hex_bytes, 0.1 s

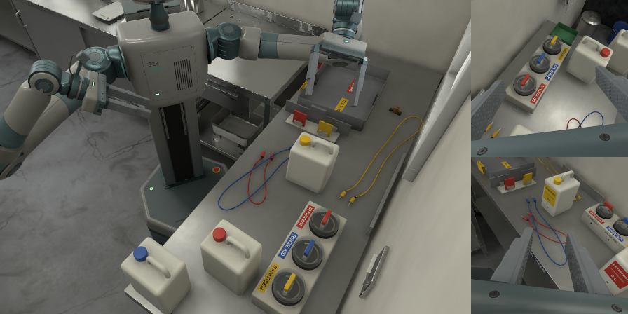R -263 651 757, 82 54 19, 25 -4 -97, 46. L 268 614 757, -19 64 -75, -96 -27 0, 128. Base. Camera 1899, 0 75 66, 100 0 0

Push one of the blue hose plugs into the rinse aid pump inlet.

8447D591D8087ED7E5A3C800800800800800800000800800800
